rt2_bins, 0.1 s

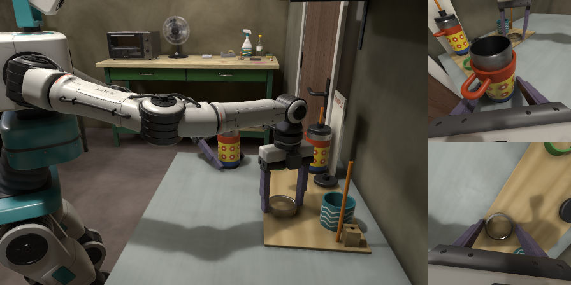R 564 -486 23, 0 0 -100, 98 -17 0, 91. L 583 -187 18, 22 -79 -57, -96 -27 0, 95. Camera 75 -1028 489, 43 82 -38, 88 -47 -1

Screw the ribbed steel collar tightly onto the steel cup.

0 128 128 128 128 128 128 110 128 128 128 128 128 128 113
